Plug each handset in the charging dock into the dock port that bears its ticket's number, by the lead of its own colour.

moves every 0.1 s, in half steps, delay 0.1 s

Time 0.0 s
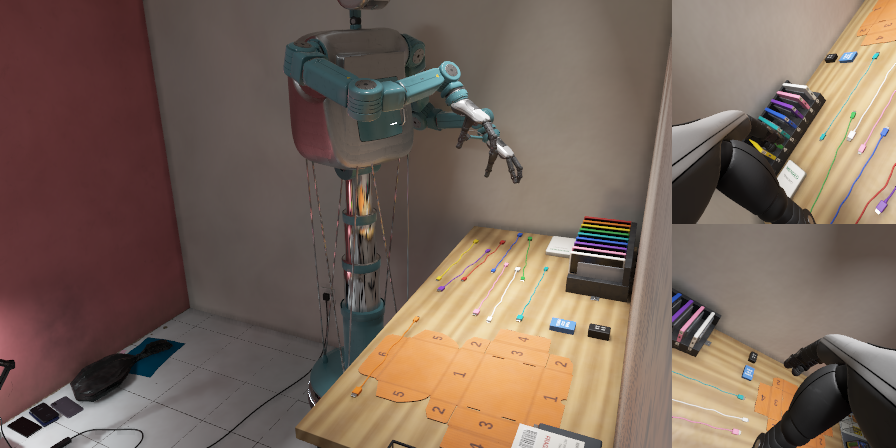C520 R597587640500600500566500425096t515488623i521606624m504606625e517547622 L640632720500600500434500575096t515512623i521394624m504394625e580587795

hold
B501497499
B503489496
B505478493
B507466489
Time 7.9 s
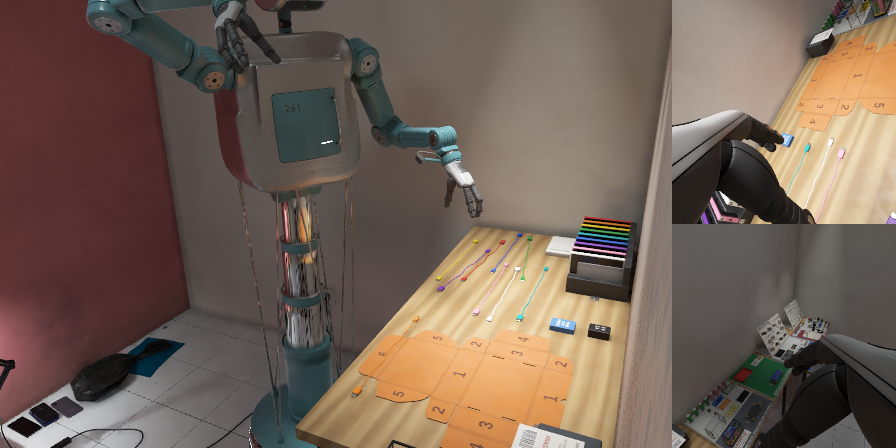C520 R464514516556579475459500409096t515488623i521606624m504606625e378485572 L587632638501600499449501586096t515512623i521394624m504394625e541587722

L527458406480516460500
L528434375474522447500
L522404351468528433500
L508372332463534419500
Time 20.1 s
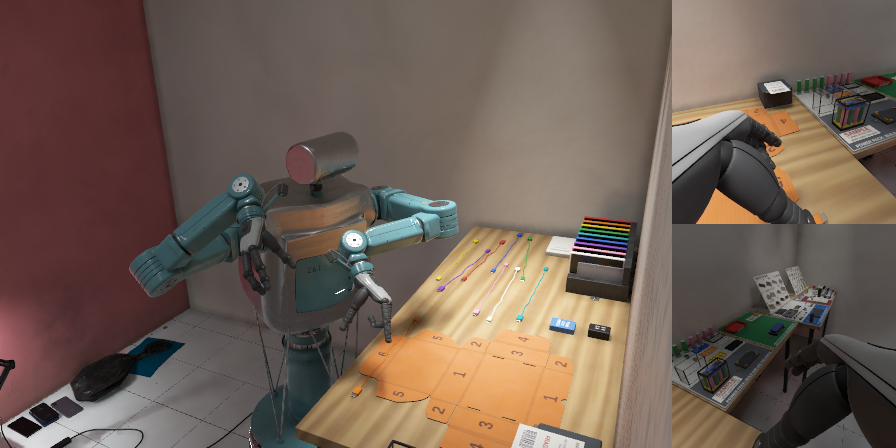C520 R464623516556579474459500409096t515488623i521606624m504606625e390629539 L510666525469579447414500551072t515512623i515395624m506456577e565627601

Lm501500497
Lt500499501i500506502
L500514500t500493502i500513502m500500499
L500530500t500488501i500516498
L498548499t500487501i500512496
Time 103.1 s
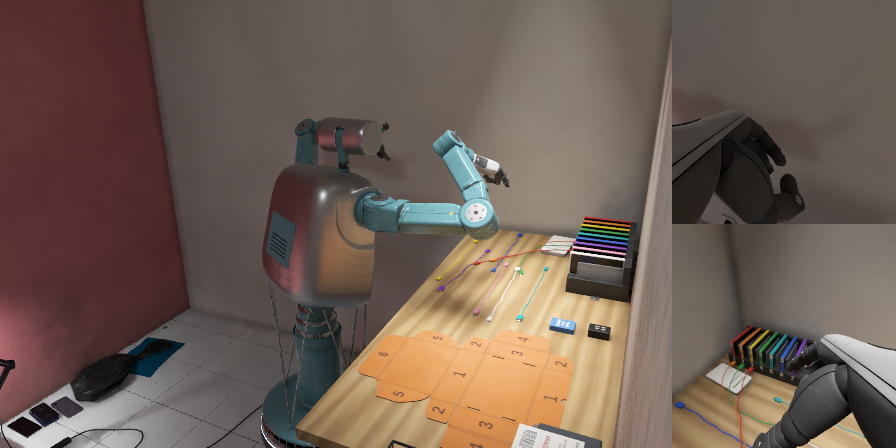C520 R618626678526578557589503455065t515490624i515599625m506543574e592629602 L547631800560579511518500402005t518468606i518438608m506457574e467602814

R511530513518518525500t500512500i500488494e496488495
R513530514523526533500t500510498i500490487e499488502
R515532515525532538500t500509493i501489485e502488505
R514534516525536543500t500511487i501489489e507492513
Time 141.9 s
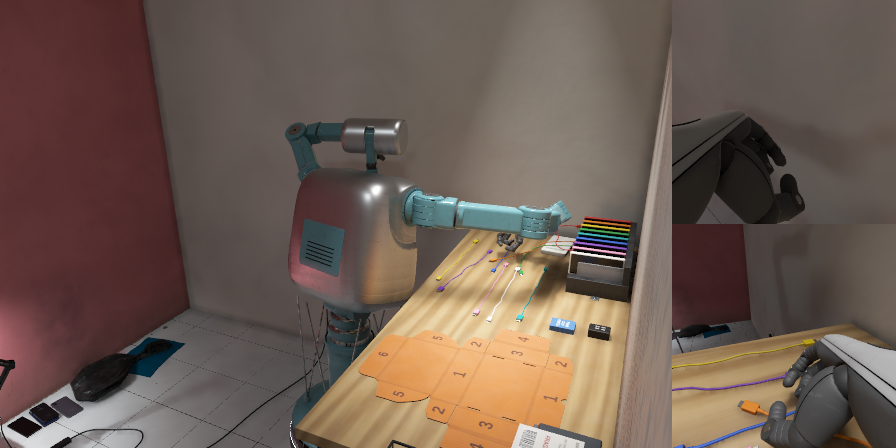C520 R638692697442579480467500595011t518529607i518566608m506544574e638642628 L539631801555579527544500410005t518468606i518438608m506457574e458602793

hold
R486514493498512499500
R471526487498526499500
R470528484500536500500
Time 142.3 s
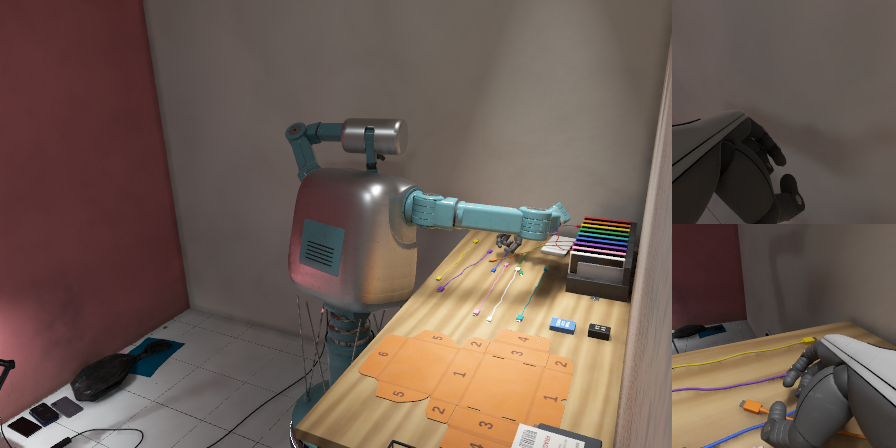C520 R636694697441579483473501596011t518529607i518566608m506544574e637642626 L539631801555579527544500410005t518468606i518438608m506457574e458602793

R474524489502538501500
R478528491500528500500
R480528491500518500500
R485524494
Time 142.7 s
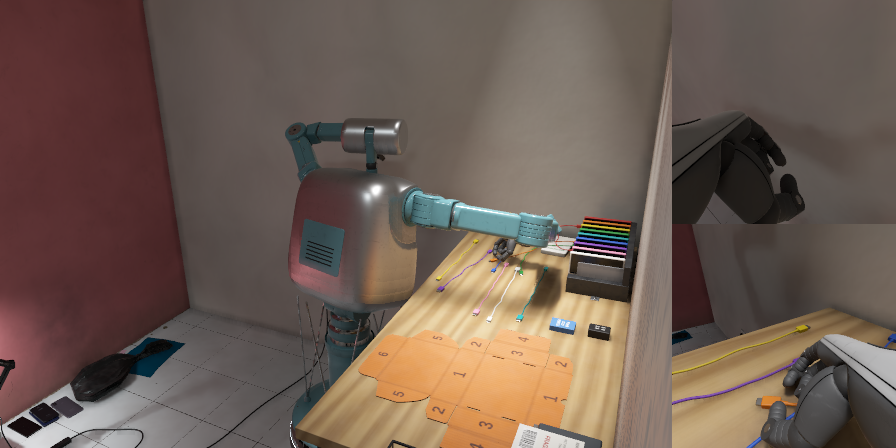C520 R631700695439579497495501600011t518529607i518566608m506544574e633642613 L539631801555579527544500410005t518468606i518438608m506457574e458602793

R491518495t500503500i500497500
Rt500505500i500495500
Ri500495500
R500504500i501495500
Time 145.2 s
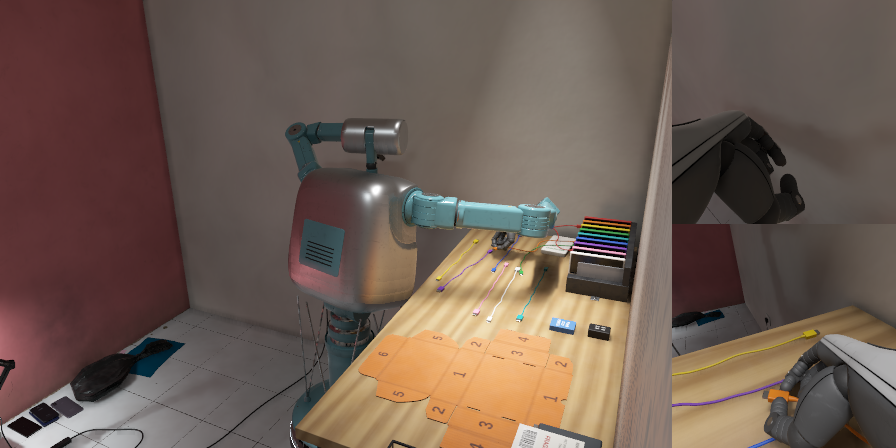C520 R634694703446578467469518593002t518533607i518557608m507544565e638642631 L539631801555579527544500410005t518468606i518438608m506457574e458602793

R513496536470444484500i501495498m500501499
R513498534472444481500t500505497i501494497
R513498532474444477500t500506497m500501498
R514500530477444474500t500507497i501493496
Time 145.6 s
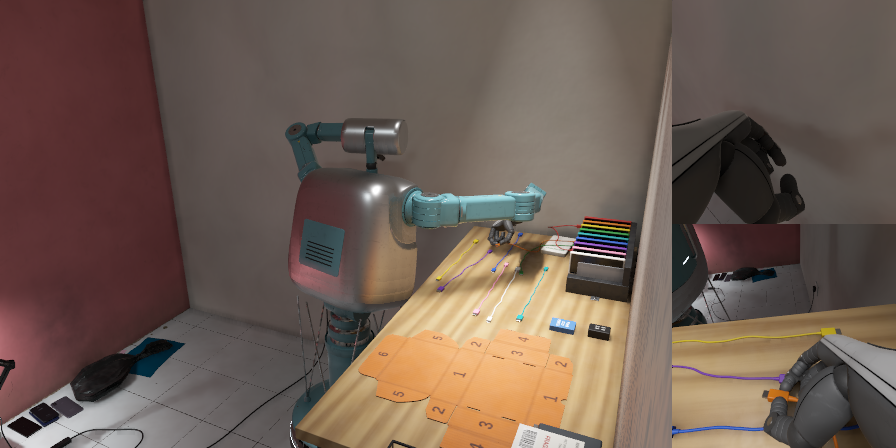C520 R638694709476572435439541568002t518534606i519557608m507545564e638640660 L539631801555579527544500410005t518468606i518438608m506457574e458602793

R512500529478444473500
R511498526481444472500
R513496523485444469500
R514496521490442468500t500504498i501495498
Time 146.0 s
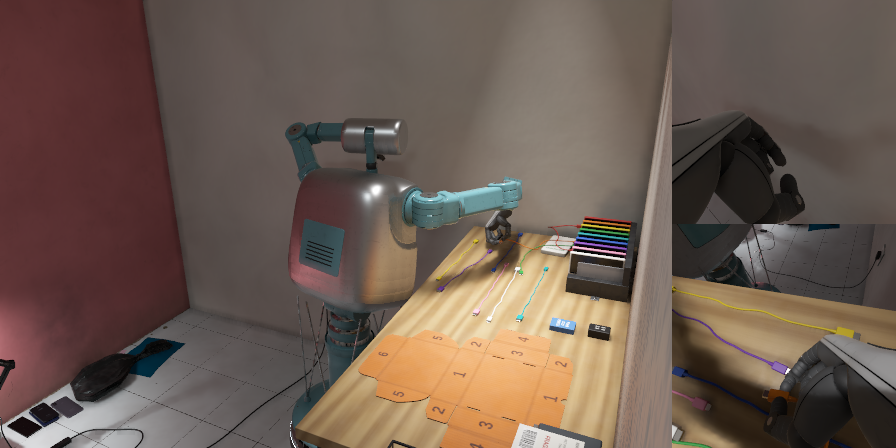C520 R643693714519561423429563533002t518534607i518557608m507545563e630637680 L539631801555579527544500410005t518468606i518438608m506457574e458602793

R513496518492442468500t500503498i501497498
R514496516495444468500m500499502
R515496515498444465500e499466497
R513494514503444465500m500499502
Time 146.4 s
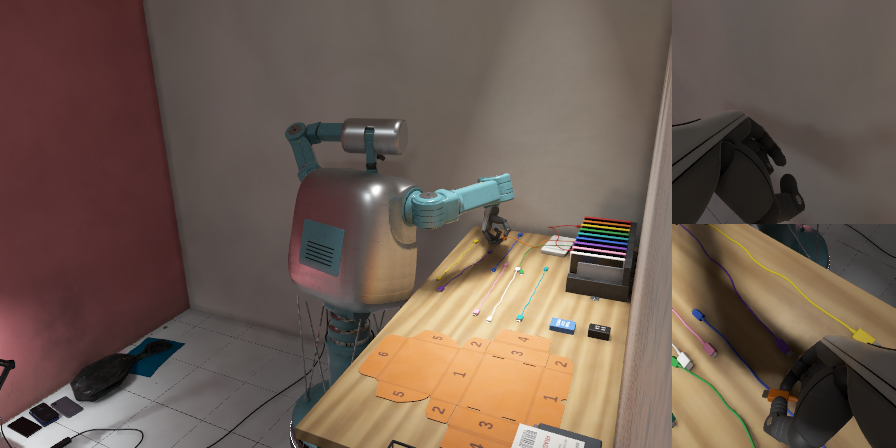C520 R647691719562547438440580501002t518534606i519557608m507545564e627632684 L539631801555579527544500410005t518468606i518438608m506457574e458602793

R514492512506444467500t500503499
R516492508510446469500
R520490506511446470500m500500501
R520488504515444472500
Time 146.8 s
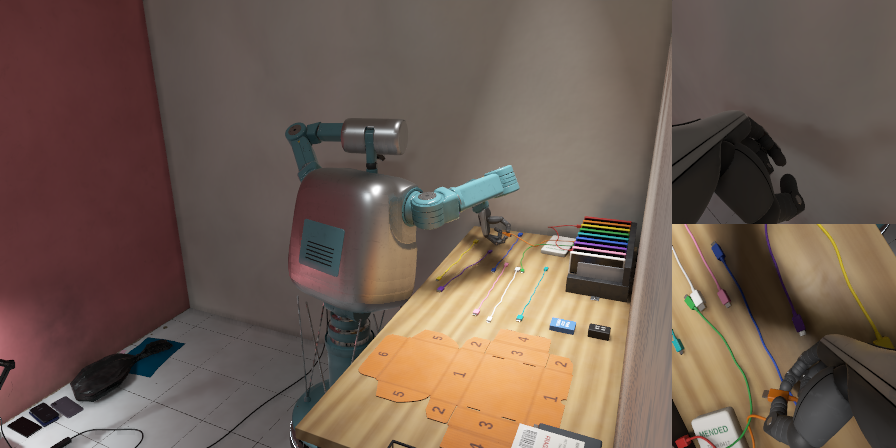C520 R653688723593528477468594484002t518534607i519557608m507544565e630624679 L539631801555579527544500410005t518468606i518438608m506457574e458602793

R521486502519444472500
R525484500520444475500
R530482495521446477500
R542474488523450483500e528502395
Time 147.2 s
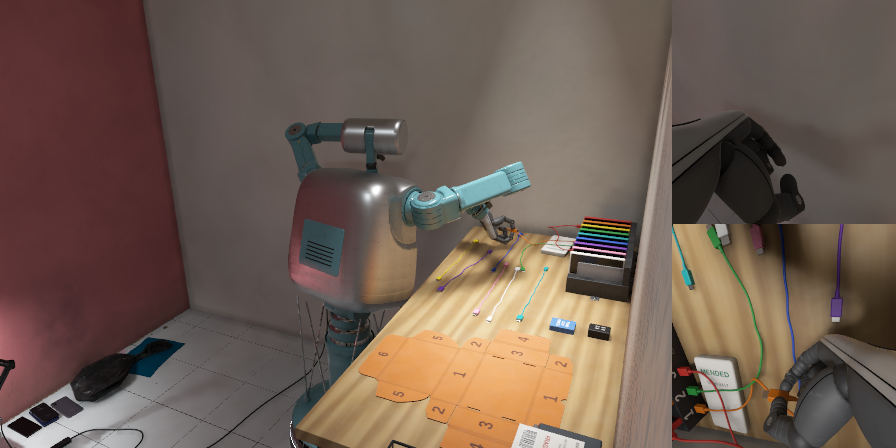C520 R657685724598512514490599489002t518534607i519557608m507544566e634620669 L539631801555579527544500410005t518468606i518438608m506457574e458602793

R560464480521458486500e523506379
R587462472514474491500e514516383
R606466466505490496500e506520404
R613486462e502522433
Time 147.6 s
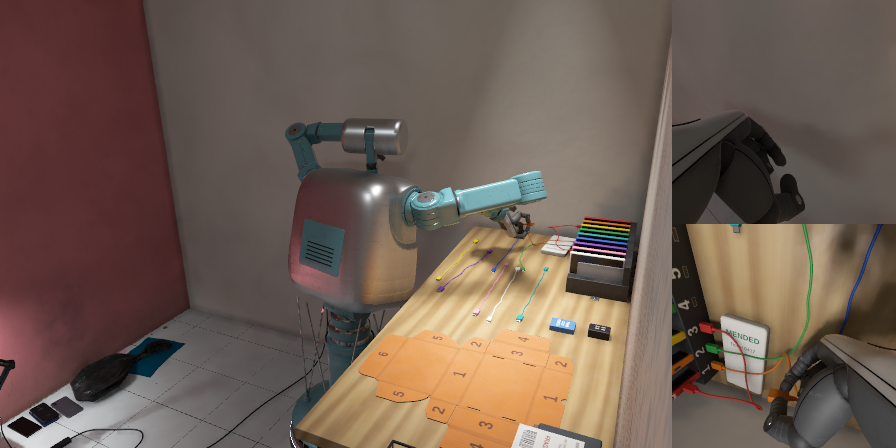C520 R672678721592501539499600500002t518534607i519557608m507544566e639621646 L539631801555579527544500410005t518468606i518438608m506457574e458603793

R609504465e500526453
R597514467i500496498
R581516471t500504498i500495498m500500499
R563514479t500505498m500501498
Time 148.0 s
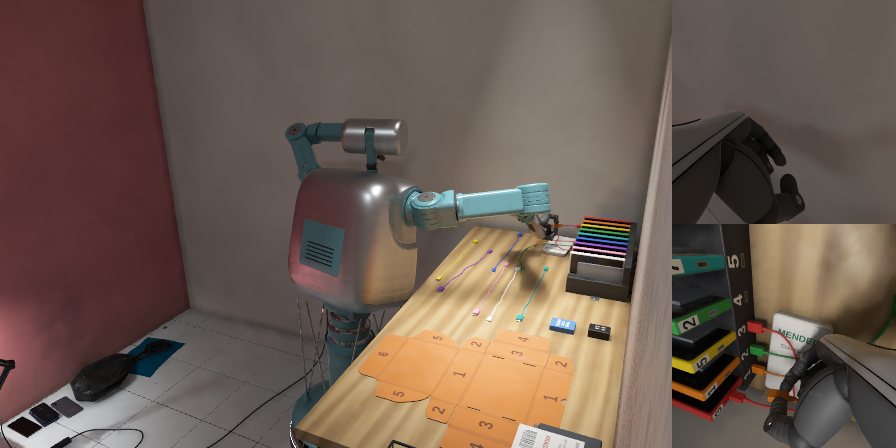C520 R694678714592500539500600500002t518533607i518557608m507544566e639626634 L539631801555579527544500410005t518468606i518438608m506457574e458603793

R549512485t500506497i501494497
R532510490t500504498i501496498m500501498
R520506492t500503499i500497499m499500500
R509504496m500499501
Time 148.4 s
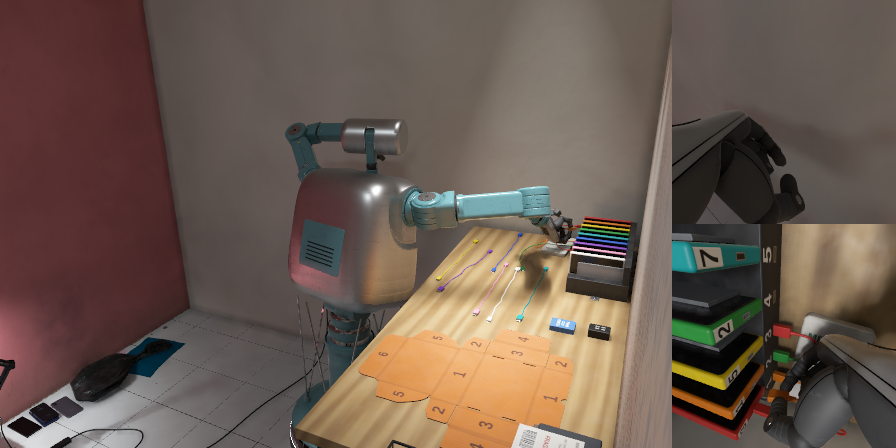C520 R704681711592500539500600500002t518533607i518557608m506545563e639629633 L539631801555579527544500410005t518468606i518438608m506457574e458603793

Rm500499502
Ri501497498
hold
hold
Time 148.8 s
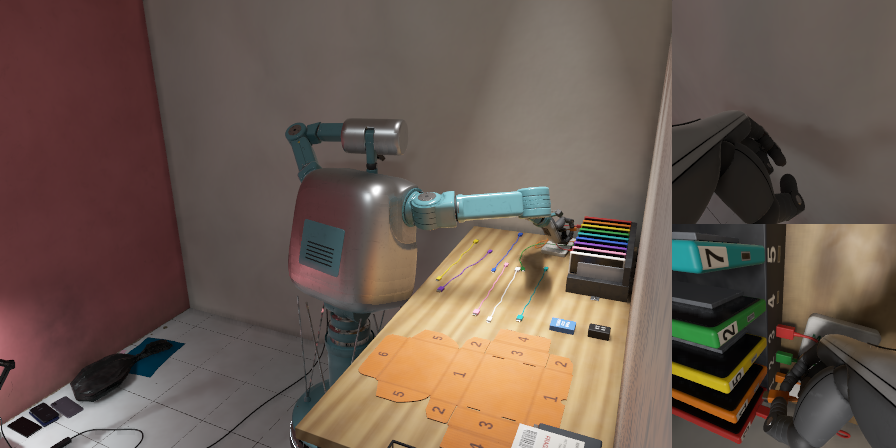C520 R704681710592500539500600500002t518533607i519557608m506544565e639629633 L539631801555579527544500410005t518468606i518438608m506457574e458603793

R502500501503506506500
R504500500508510515500
R504500500508512520500
R504500500509510518500
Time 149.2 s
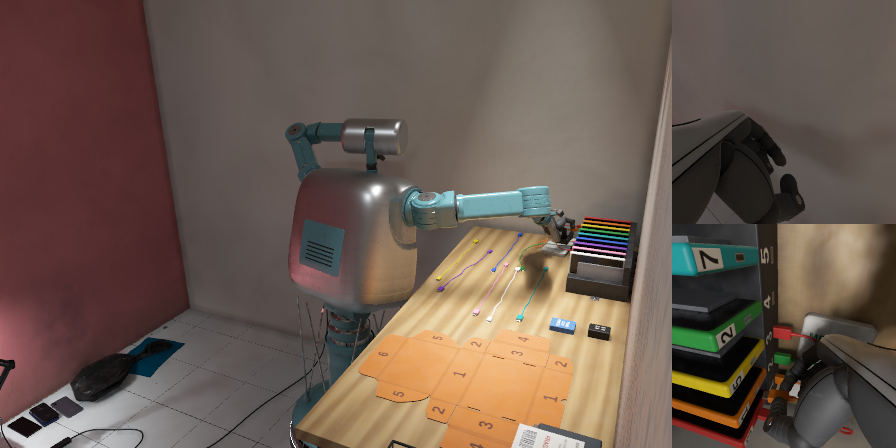C520 R705681710594506535493600503002t518533607i519557608m506544565e639628633 L539631801555579527544500410005t518468606i518438608m506457574e458603793

R502500501505506512500e499488506
hold
hold
hold
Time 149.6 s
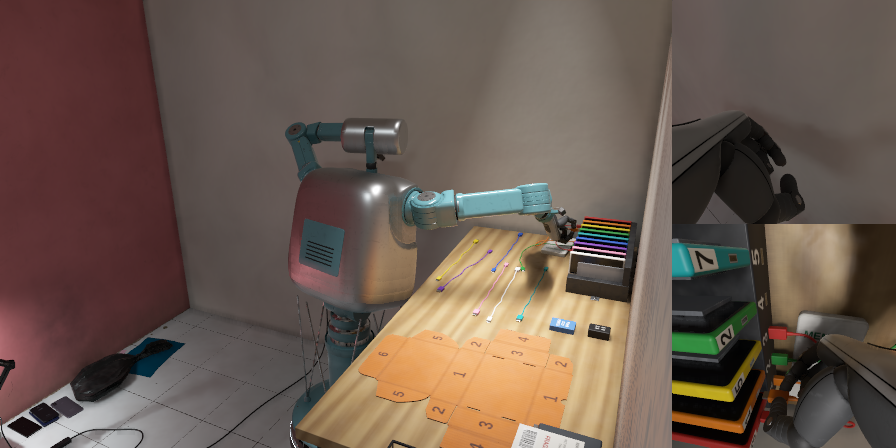C520 R705681710594511531486599507002t518533607i519557608m506544565e639626635 L539631801555579527544500410005t518468606i518438608m506457574e458602793

R500500500
hold
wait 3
R502500496502500501500
R505500496
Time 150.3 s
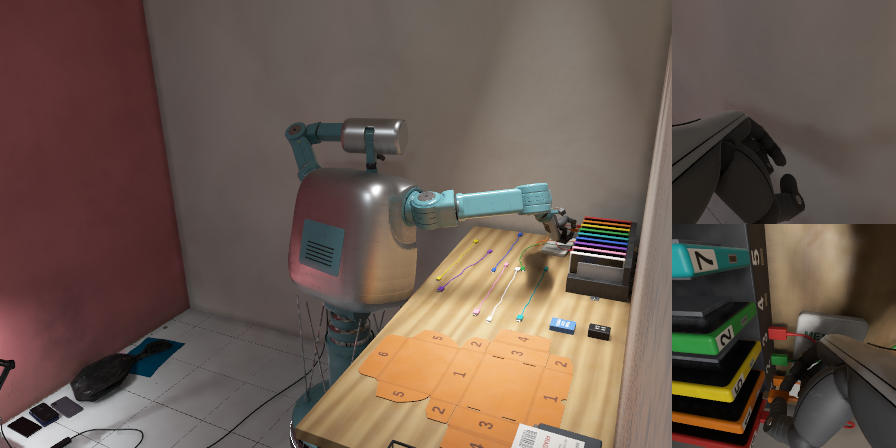C520 R705681710594511532486599507002t518533607i519557608m506544565e639626635 L539631801555579527544500410005t518468606i518438608m506457574e458602793

R506500497503500499500
R505500498
R504500497
R504500497
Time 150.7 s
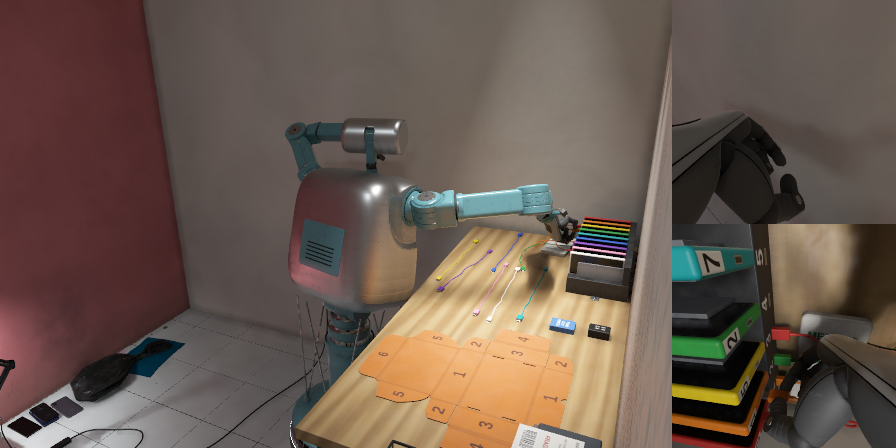C520 R706681709594511532486599508002t518533607i519557608m506544565e639627634 L539631801555579527544500410005t518468606i518438608m506457574e458602793

R506500497
R506500497
hold
Rt501504498i500497499
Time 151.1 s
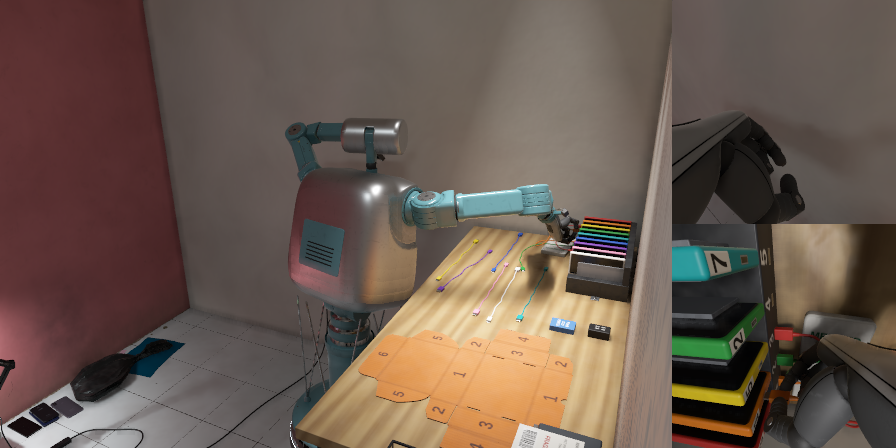C520 R707681709594511532486599508002t518533607i519557608m506544565e639627634 L539631801555579527544500410005t518468606i518438608m506457574e458602793

R503500499i500496499
Rt501505497m500501499
Rt501508496i501493497
Rt502515492i503486492m500500501
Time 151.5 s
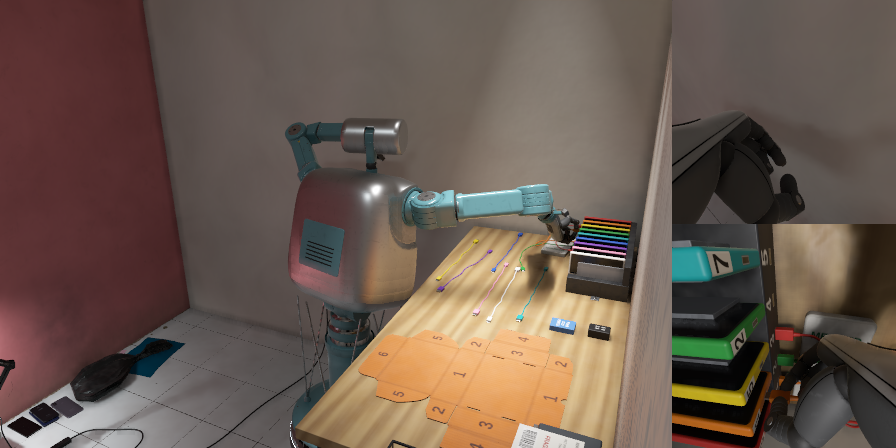C520 R707681709594511532486599508002t518534606i518557608m506545565e639627633 L539631801555579527544500410005t518468606i518438608m506457574e458602793

R503500499501500503500t503523485i505478484m500499500
Rt504526482i506476482m500500499
R503502499t504527481i506475481
R504502497503500506500m500501498
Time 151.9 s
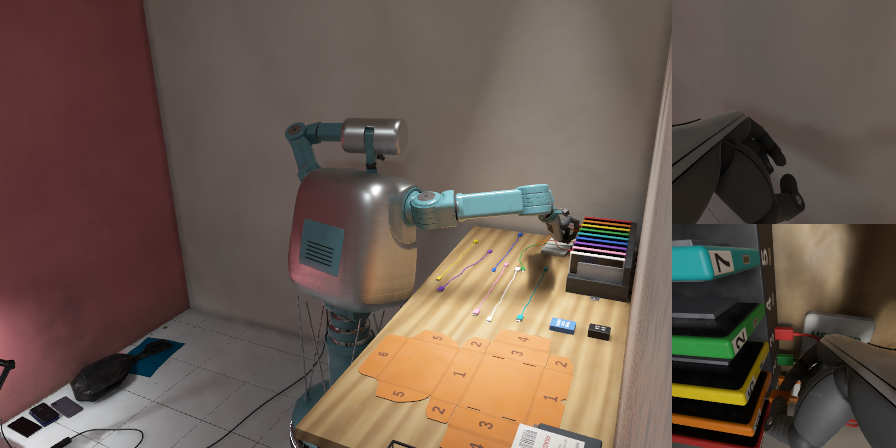C520 R707681709594512532485599508002t519534607i518557608m506544564e639627633 L539631801555579527544500410005t518468606i518438608m506457574e458602793

R505504496506500510500
R505504496501500503500
R506506497495500493500
R506506497496500491500
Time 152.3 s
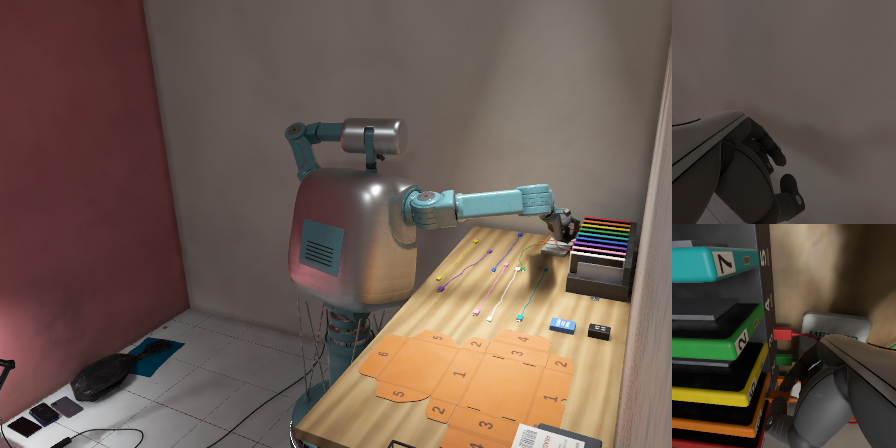C520 R707681709594513532483598510002t519534607i518557609m506545563e639627633 L539631801555579527544500410005t518468606i518438608m506457574e458602793

R506506494499502497500
R506502494506502514500
R507500495515500528500
R507500495513500523500
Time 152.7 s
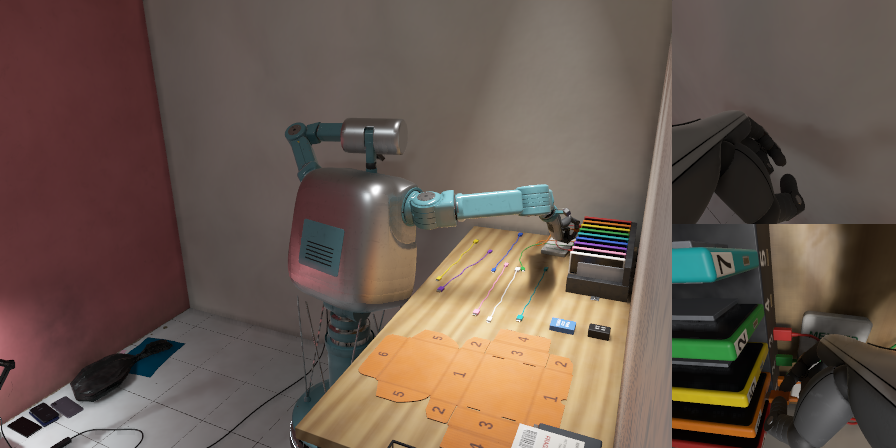C520 R707681709593516532479597511002t518534607i518557609m506545563e639627633 L539631801555579527544500410005t518468606i518438608m506457574e458602793

R507504495503500506500
R507508495492500489500
R507510495488502480500
R507508495493502487500
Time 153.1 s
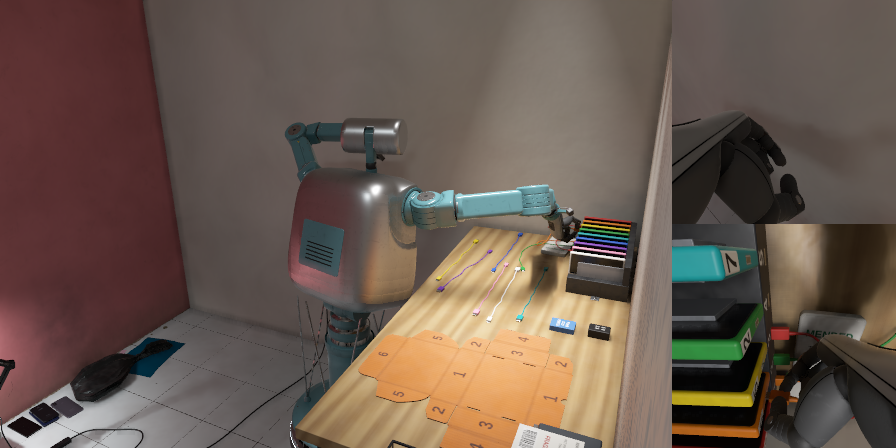C520 R707681709593517533478597512002t519534607i518557609m506545563e639627632 L539631801555579527544500410005t518468606i518438608m506457574e458602793

R508506493501500503500
R508504493
hold
hold
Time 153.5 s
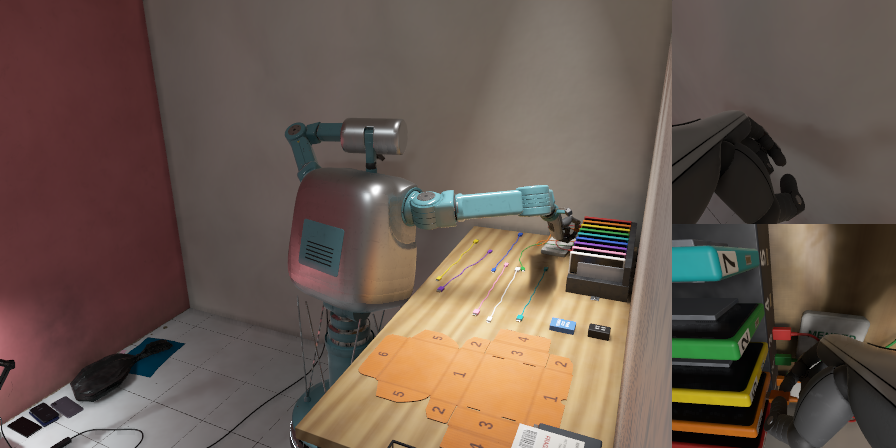C520 R707681709593516533479597511002t518534607i518557609m506545563e639627632 L539631801555579527544500410005t518468606i518438608m506457574e458602793

R507506495500502500500
R506506494498502499500
R507506495495500493500e500494504
R507508495493500487500
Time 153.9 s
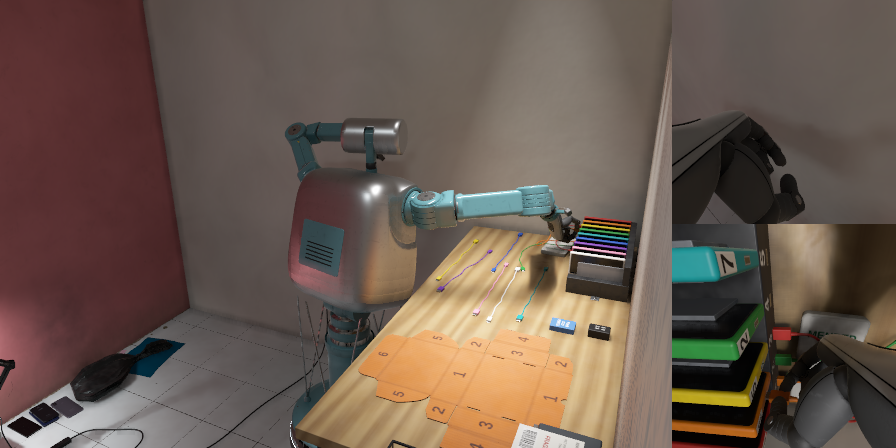C520 R707681708593515532480597511002t518534607i518557609m506545563e639627632 L539631801555579527544500410005t518468606i518438608m506457574e458602793

hold
R507506495498502499500
R508504493506502514500
R508500493515500526500
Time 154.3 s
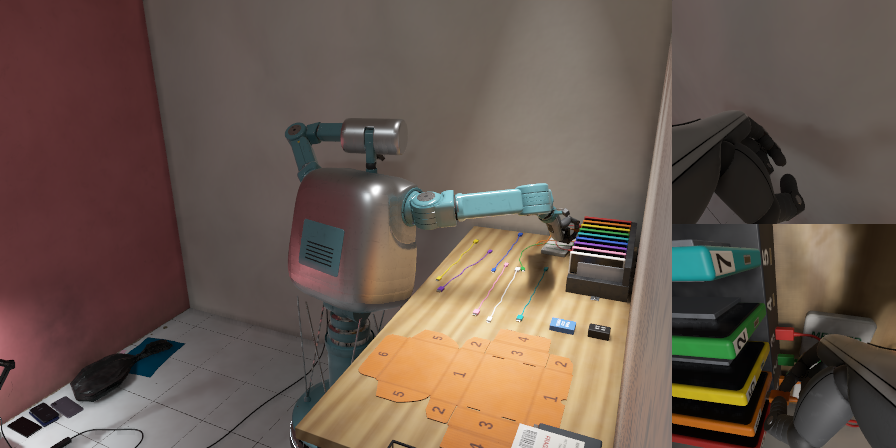C520 R707681709594512532484598509002t518534607i518557609m506545563e639627633 L539631801555579527544500410005t518468606i518438608m506457574e458602793

R508500493513500523500
R508504493503500506500
R508510493492502489500
R508510493488502480500
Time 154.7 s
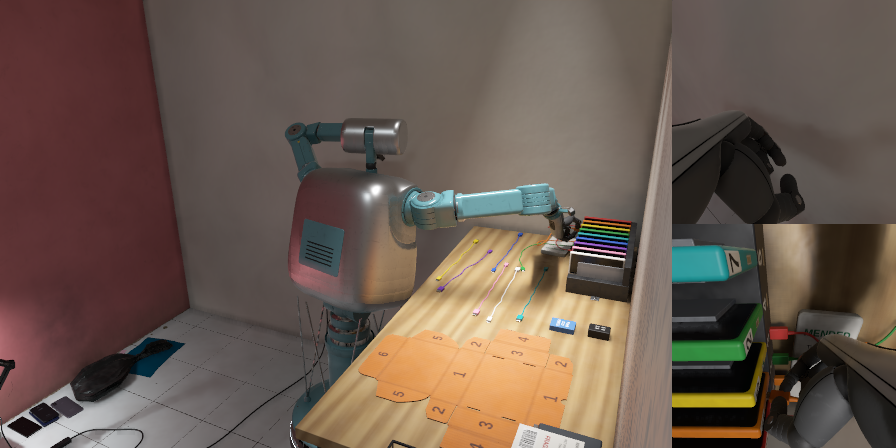C520 R707681708592520533474596514002t518534607i518557609m506545563e638626632 L539631801555579527544500410005t518468606i518438608m506457574e458602793

hold
R506506497501500503500i506475479
hold
hold
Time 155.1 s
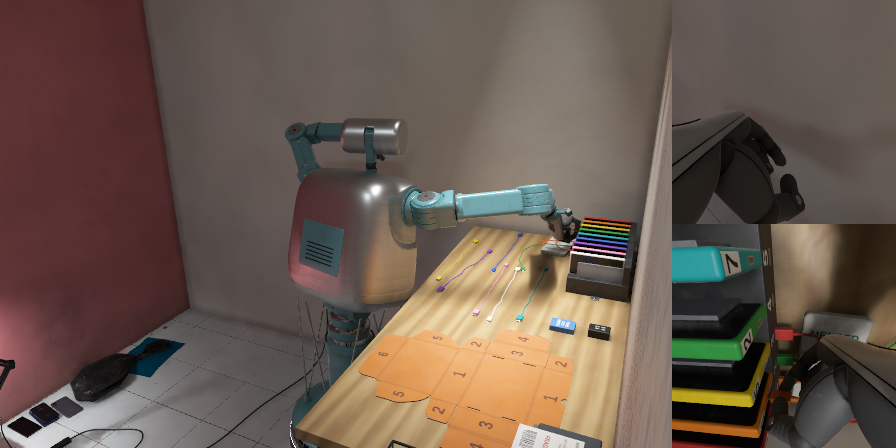C520 R708681708593516532479597512001t517534607i519557609m506545563e639627633 L539631801555579527544500410005t518468606i518438608m506457574e458602793

hold
R503506499497500494500
R499504502493500487500t504521487i505480485
R499504502494500490500t501508496i501492496
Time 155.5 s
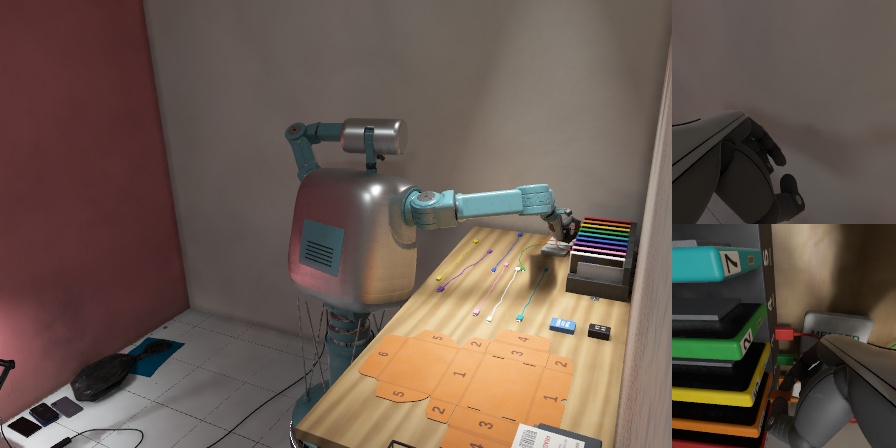C520 R708681708594512532484598509001t518534607i518557609m506545563e639627633 L539631801555579527544500410005t518468606i518438608m506457574e458602793

Rt500499500i500501500
hold
Rt500498500i500503500
Rt500497500i500503500
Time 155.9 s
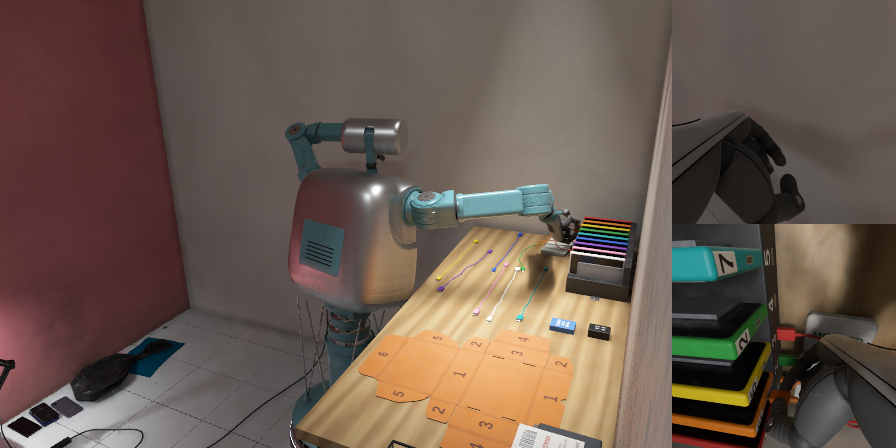C520 R708681708594511532486599508003t518533607i518558609m506545563e639627633 L539631801555579527544500410005t518468606i518438608m506457574e458602793

Rt500495500i500504500
hold
R499500502497500496500t500499500i500503500m500499503
R494498506491492484500t500502500i500501499m500499507
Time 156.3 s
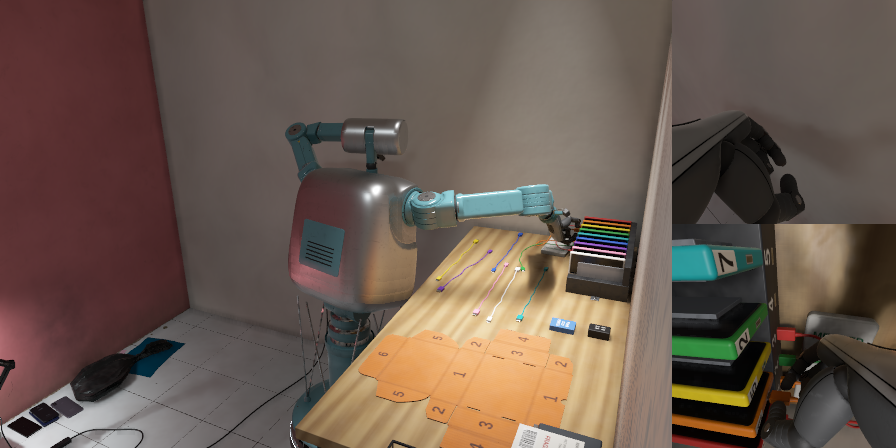C520 R708681708594511532486599508010t518529607i518562609m506545563e639627633 L539631801555579527544500410005t518468606i518438608m506457574e458602793

R488496510485484472500t500503500m500498507e500500500
R485496510490488476500m500499507
R485496510t500503499i500496499m500500506
R490500506t500504500i500494500
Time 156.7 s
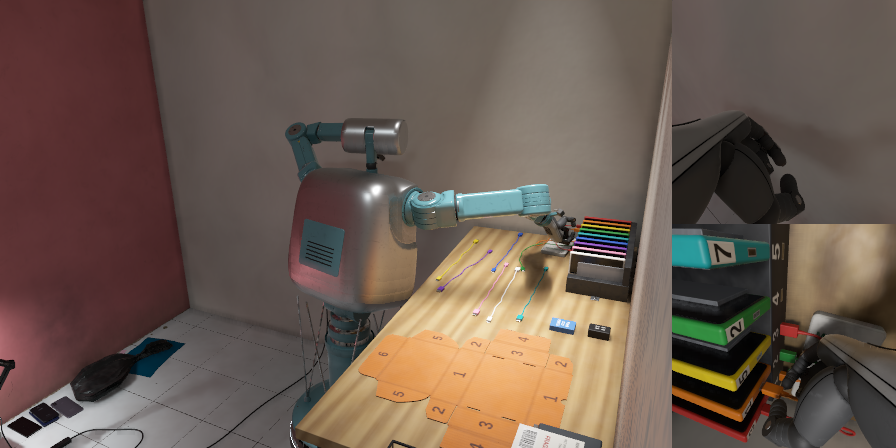C520 R705680711592500538500600500006t518531607i518562608m506543572e639627634 L539631801555579527544500410005t518468606i518438608m506457574e458602793

hold
Rt500503500i501495500
Rt500502500i501494500
Rt500502500
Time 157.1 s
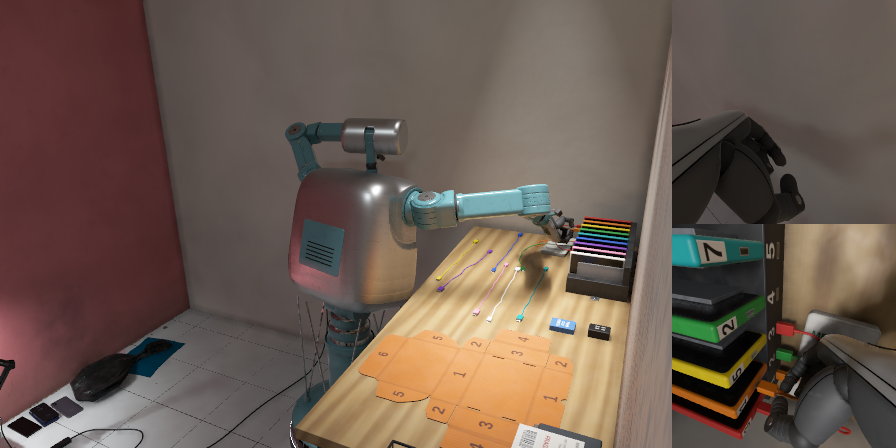C520 R704680711592500538500600500000t518535607i519556608m507544574e639627634 L539631801555579527544500410005t518468606i518438608m506457574e458602793

Rt500502500i500495499
Rt500503500i501495499
Rt500503500i501495498
Rt500504499i501495498
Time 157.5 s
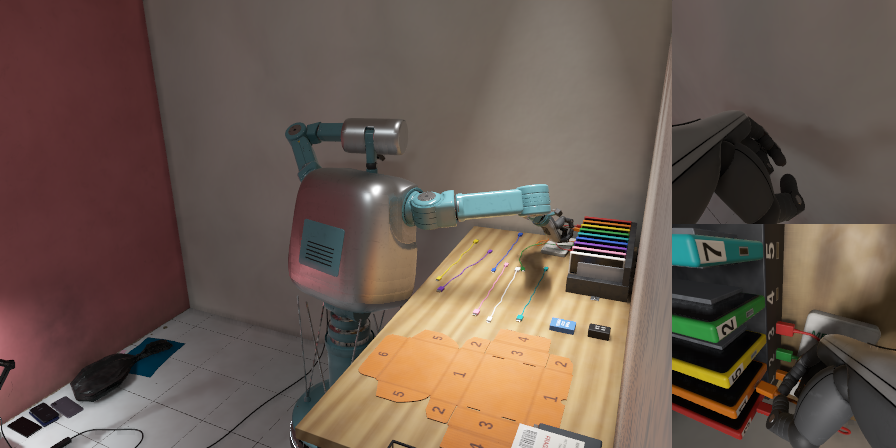C520 R704680711592500538500600500000t518537607i519552609m507544574e639627634 L539631801555579527544500410005t518468606i518438608m506457574e458602793

Rt500505499i500499499
Rt501505497i501495496m500500499
Rt502515490i503486489m500500497
Rt504523483i505478481
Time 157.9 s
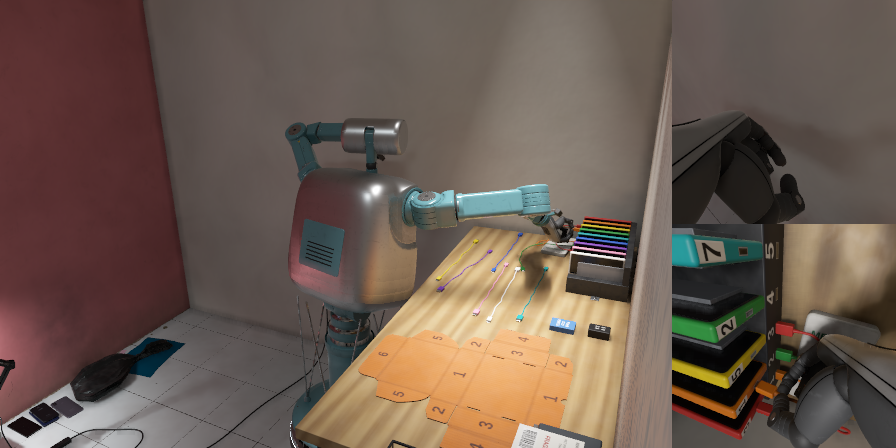C520 R704680711592500538500600500000t518539607i520551608m507544574e639627634 L539631801555579527544500410005t518468606i518438608m506457574e458602793

Rt504525480i505477479m500500497
R503500499501498503500t504522484i505480483m500500497
R505500496502498505500t503518488i504483487m500500497
R506500494503500506500t502515491i503486490m500500497
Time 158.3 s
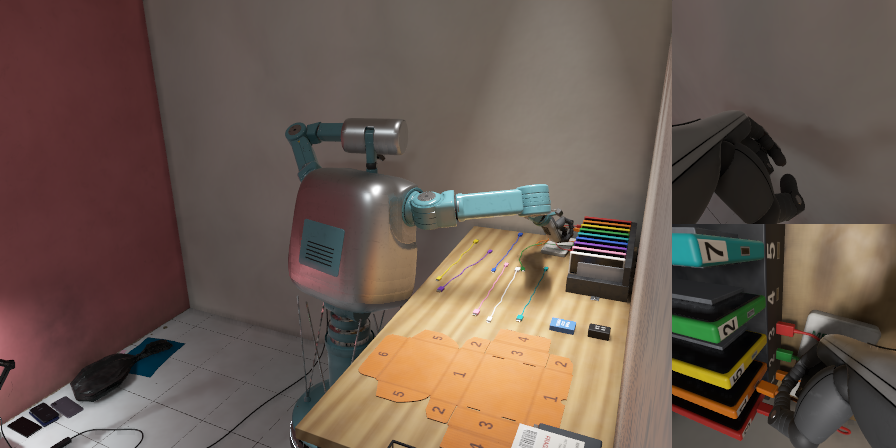C520 R705680711592501539499600501000t518540605i520549607m507544570e639627634 L539631801555579527544500410005t518468606i518438608m506457574e458602793

R508502493503500506500t502514491m500500497
R512502490503500506500t502517489i503484488m500500497
R515502490502502505500t503520487i504482486m500500497
R517502489501502503500t503522484i505480483m500500497e499508493
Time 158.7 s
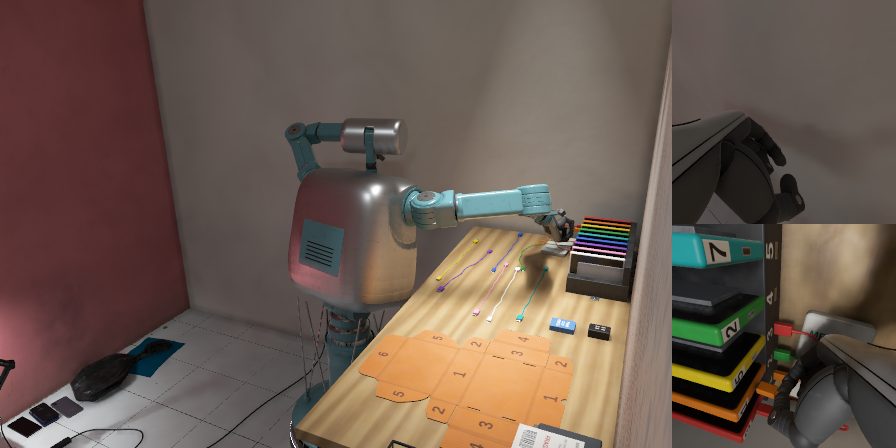C520 R705680711592504540494600503000t518540606i520549607m507544567e639627632 L539631801555579527544500410005t518468606i518438608m506457574e458602793

R518502487t504524482i506478481m500500497e500514491
Rt504525481i506478480
Rm500501498
hold
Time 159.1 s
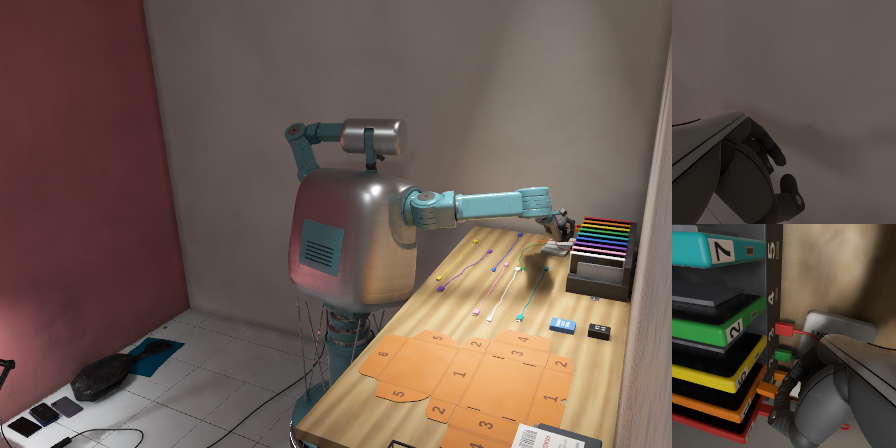C520 R705680711592505540493600504000t518540606i520549607m507544563e639629632 L539631801555579527544499410005t518468606i518438608m506457574e458603793

hold
R511502492497502496500
R507502495497502494500
R506504497
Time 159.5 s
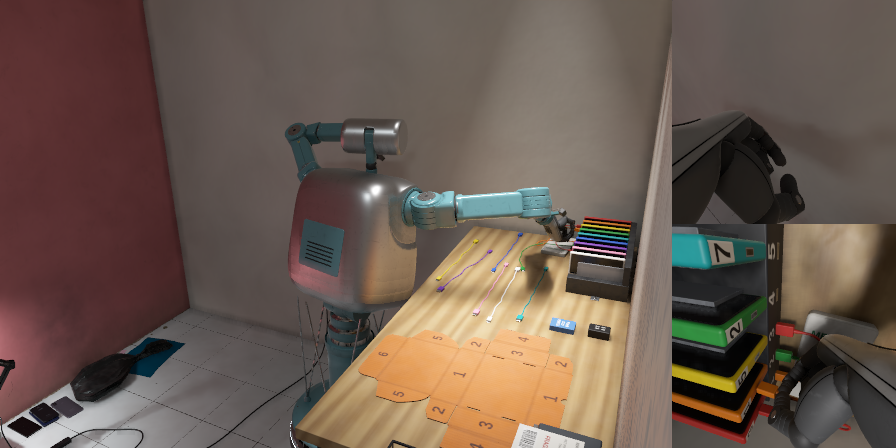C520 R705680711592503539495600503000t518540606i520549607m507545563e639629632 L539631801555579527544500410005t518468606i518438608m506457574e458603793

R506506497497500496500
hold
R507504495500500500500
R508502493503500504500
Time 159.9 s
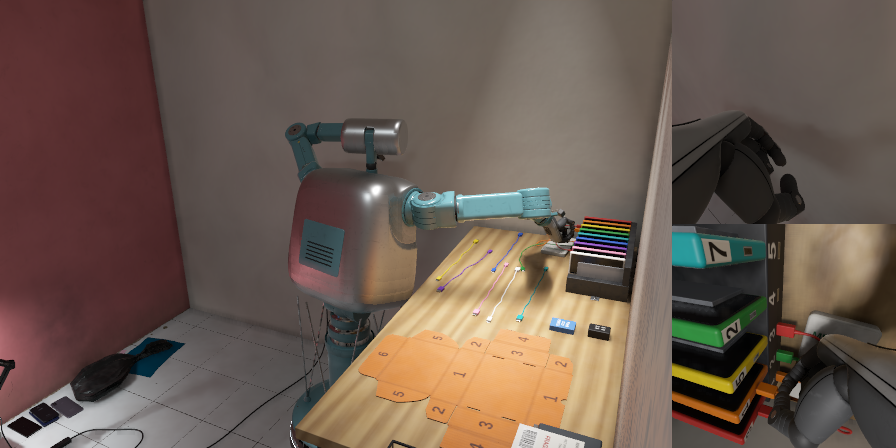C520 R705681711592502539496600502000t518540606i520549607m507545563e639629632 L539631801555579527544500410005t518468606i518438608m506457574e458603793

R512502490503500506500
R515500490
R515502490501502503500
hold
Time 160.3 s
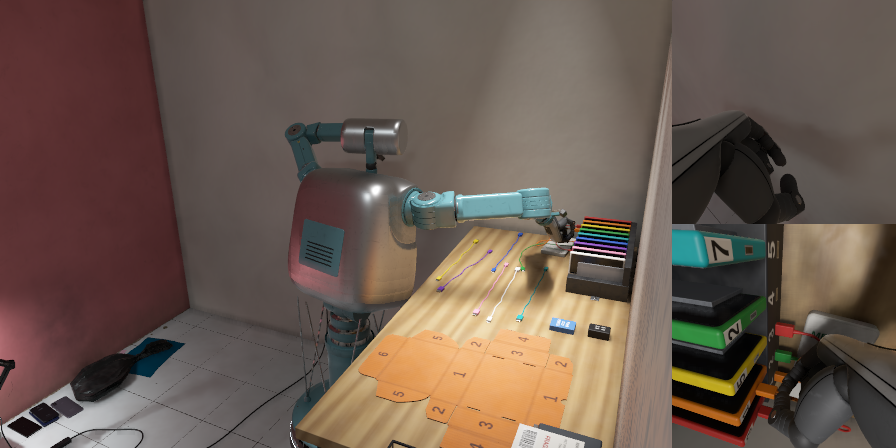C520 R705681711592504540493600504000t518540606i520550607m507545563e639629632 L539631801555579527544500410005t518468606i518438608m506457574e458603793

hold
R505500496495502493500
R497496501492502485500
R496496503493500487500t503518487i504484487m500500502
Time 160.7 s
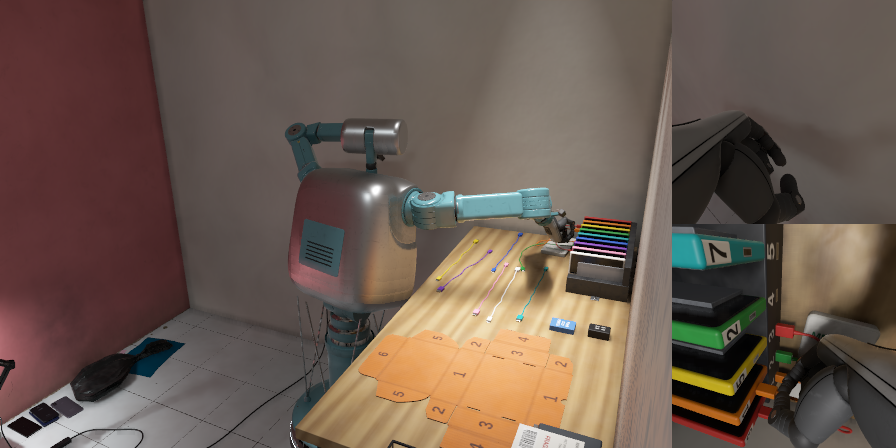C520 R705681710592503538496600502000t518541606i520550607m507545563e639629632 L539631801555579527544500410005t518468606i518438608m506457574e458603793

Rt501505496i501498497m500499507
Rt500495500i499509501m500497508
Rt500494501i499510501m499499509
Rt499493501i498510501m499500506
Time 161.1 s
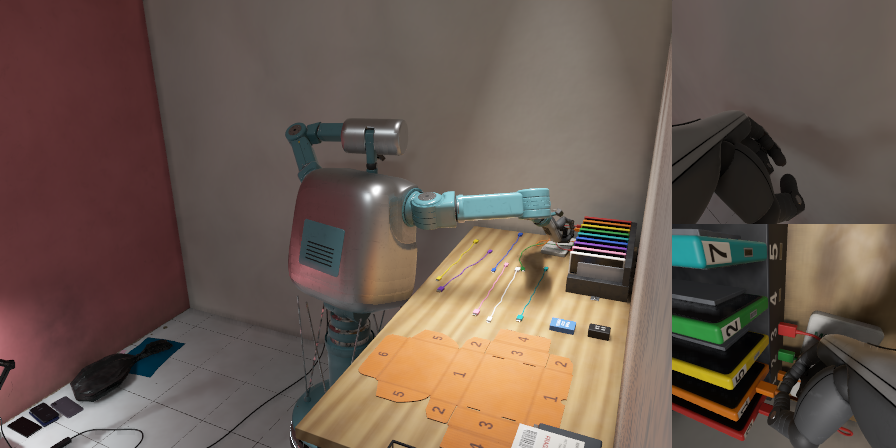C520 R705680711592500538500600500000t518539605i519554607m507543569e639630633 L539631801555579527544500410005t518468606i518438608m506457574e458603793

Rt499496501
Ri500501500
R498500499i500499500
R481500492t500501500i500498500
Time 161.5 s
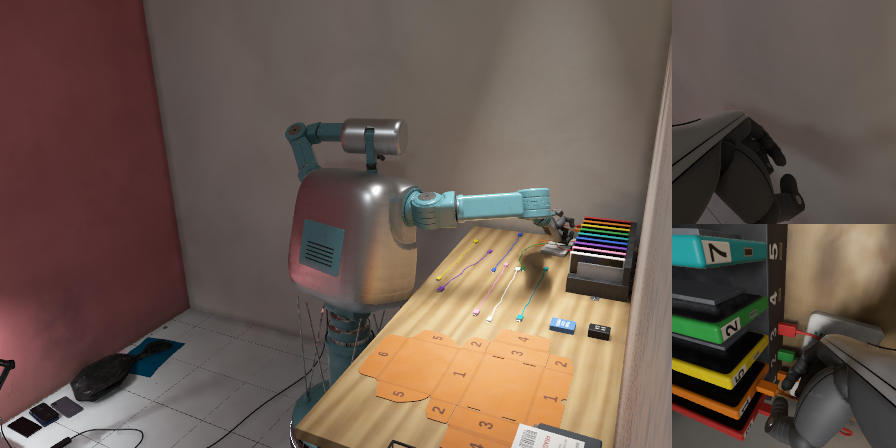C520 R705680711592500539500600500003t517534607i518561608m506543574e639630633 L539631801555579527544500410005t518468606i518438608m506457574e458603793

R463496485
R449488477
R441480475496498503500e491488461
R448468479482492509500
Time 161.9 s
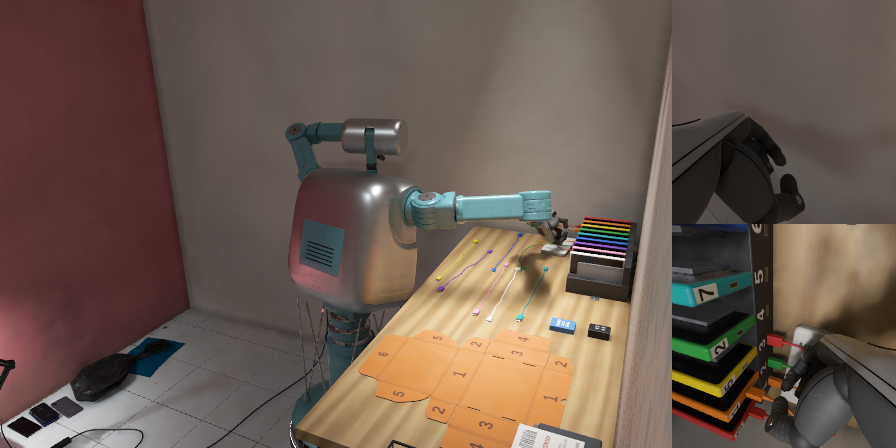C520 R696679707592500539500600500002t517535607i518560608m506543574e638630628 L539631801555579527544500410005t518468606i518438608m506457574e458603793

R461458484466486513500
R474454489454482519500
R481454492447478519500
R484456496445478518500
